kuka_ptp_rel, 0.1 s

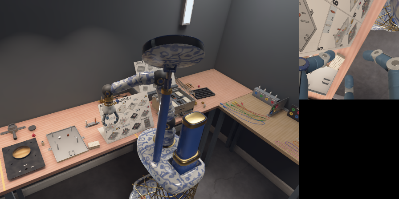R joints -47 8 11 108 -3 65 -115, 275 323 192, 2 -2 -100, -100 9 -2, 57, tips 0 -37 147, 31 18 147, -32 18 147. Torso joints 511. Base. Camera -814 814 1202, 66 -49 -57, -55 -83 8

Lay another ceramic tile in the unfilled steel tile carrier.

PTP_REL {A1 -0.06, A2 3.12, A3 1.26, A4 -2.63, A5 -0.65, A6 -0.30, A7 -5.78}
GRIP(57.4)
